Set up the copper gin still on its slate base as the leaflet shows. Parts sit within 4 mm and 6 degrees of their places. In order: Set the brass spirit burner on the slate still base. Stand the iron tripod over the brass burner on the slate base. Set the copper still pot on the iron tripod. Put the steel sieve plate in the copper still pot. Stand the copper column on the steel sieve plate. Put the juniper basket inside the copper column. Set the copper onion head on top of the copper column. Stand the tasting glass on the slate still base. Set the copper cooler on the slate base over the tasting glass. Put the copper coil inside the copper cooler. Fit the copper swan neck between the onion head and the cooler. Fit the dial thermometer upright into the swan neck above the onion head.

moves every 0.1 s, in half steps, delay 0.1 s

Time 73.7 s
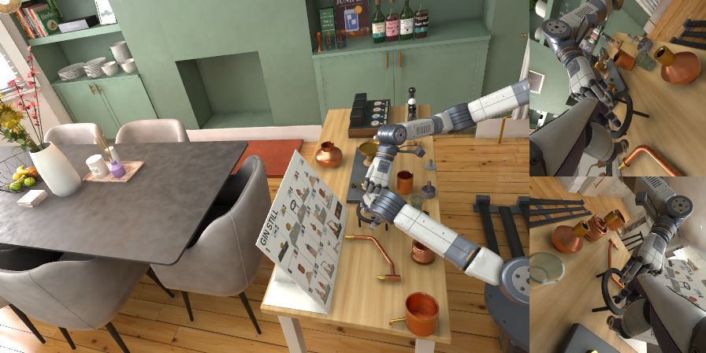C536 R548711480465594500471490405014t515527625i515567625m506544574r490540566l479539560e638686543 L541711456470593520471511405014t515474624i516433625m506457574r490460566l479461560e601684368

hold
hold
Rt500506500i500496500 Lt500495500i500504500
hold
Rt500506500i500495500 Li500504500
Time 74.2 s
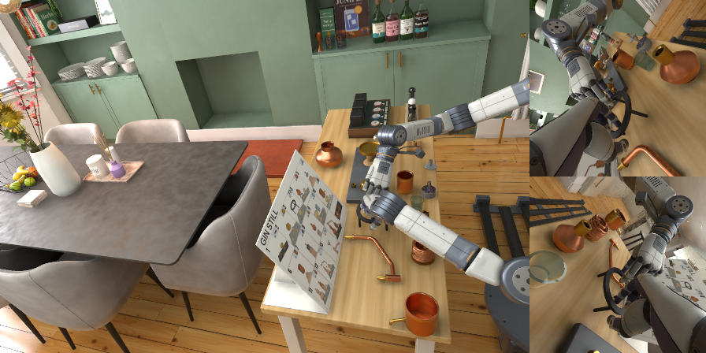C536 R548711480465594500471490405010t515529625i515565625m506544574r490540566l479539560e639686542 L541712456470593520471511405011t515471624i516435625m506457574r490460566l479461560e601684368

Rt500505500i500495500 Lt500497500i500504500
Rt500505500i500495500 Lt500497500i500504500
Rt500505500i500495500 Lt500497500i500505500
Rt500502500i500499500 Lt499497500i500505500
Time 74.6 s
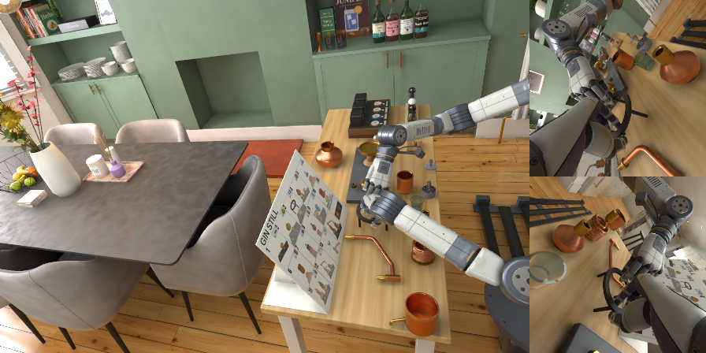C536 R548711480465594500471490405002t515535625i515560626m506544574r490540566l479539560e639686542 L541712456470593520471511405004t515467624i516439626m506457574r490460566l479461560e601684368

Rt500506498i501494498m500500499r500500499l500500499 Lt500497500i500500499
Rt501511496i502488496m500500497r500500497l500500497 Lt500496500i500499499
Rt502514494i503485494l501500497 Lt500496499i501507498r500500499
Rm500500497r500500497 Lt501492497i502513497m500500497r500500497l500500498
